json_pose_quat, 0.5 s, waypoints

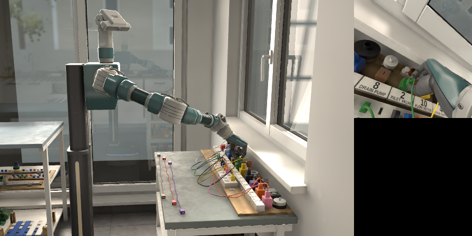R 691 -123 879, 7 7 -99, 99 -11 7, 3, tips 14 34 125, 17 59 126, 7 45 63, -10 43 56, -22 42 51. Base. Camera 187 -1806 1434, 11 97 -20, 99 -11 1
{"arm": {"position": [0.691, -0.123, 0.879], "rotation": [0.001, -0.743, -0.668, -0.051], "gripper": 0.003, "thumb": [0.014, 0.034, 0.125], "index": [0.017, 0.059, 0.126], "middle": [0.007, 0.045, 0.063], "ring": [-0.010, 0.043, 0.056], "little": [-0.022, 0.042, 0.051]}, "base": [0.000, 0.000, 0.000]}

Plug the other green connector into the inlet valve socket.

{"arm": {"position": [0.690, -0.124, 0.865], "rotation": [-0.001, -0.745, -0.665, -0.047], "gripper": 0.000, "thumb": [0.020, 0.071, 0.107], "index": [0.023, 0.024, 0.107], "ring": [-0.011, 0.043, 0.056], "little": [-0.021, 0.042, 0.051]}}
